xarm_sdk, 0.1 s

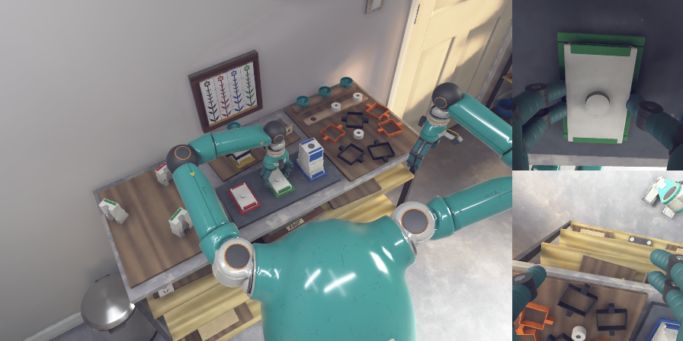R 342 -407 182, 1 0 -100, -53 85 -1, 99, tips 0 -59 145, 12 57 147, -12 57 147. L 470 41 40, -1 0 -100, 28 -96 0, 53, tips 0 35 145, 12 -35 147, -12 -35 146. Base. Camera -364 192 1117, 64 -6 -77, -19 -98 -8
right.set_servo_cartesian([341.7, -407.1, 181.6, -179.7, 0.2, -147.8])
right.set_gripper_position(666)
right.move_thumb(0.0, -58.7, 145.3)
right.move_index(11.5, 57.2, 146.9)
right.move_middle(-11.5, 57.2, 146.9)
left.set_servo_cartesian([470.5, 40.8, 39.7, -180.0, 0.4, 16.2])
left.set_gripper_position(357)
left.move_thumb(0.0, 35.2, 145.2)
left.move_index(11.5, -34.8, 146.5)
left.move_middle(-11.5, -34.9, 146.5)
base.move(0.0, 0.0, 0.0)

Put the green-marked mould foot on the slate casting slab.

right.set_servo_cartesian([341.5, -407.1, 181.6, -179.7, 0.2, -147.8])
right.set_gripper_position(668)
right.move_thumb(0.0, -58.9, 145.3)
right.move_index(11.5, 57.1, 146.8)
right.move_middle(-11.5, 57.1, 146.8)
left.set_servo_cartesian([470.7, 40.8, 38.1, -180.0, 0.5, 16.2])
left.set_gripper_position(258)
left.move_thumb(0.0, 17.8, 141.2)
left.move_index(11.5, -21.0, 144.0)
left.move_middle(-11.5, -21.0, 144.0)
base.move(0.0, 0.1, 0.0)
